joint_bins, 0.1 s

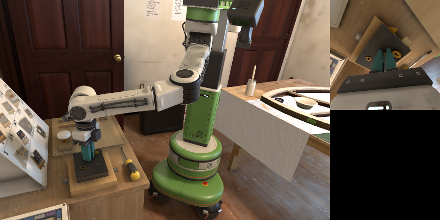R joints -14 78 97 73 -80 -80 -157, 826 -241 62, 0 0 -100, -99 -11 0, 12. Torso joints 457. Base. Camera 1368 221 592, -85 -29 -43, -36 93 8

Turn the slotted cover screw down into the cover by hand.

128 128 128 128 128 128 126 32 128 128 128 128
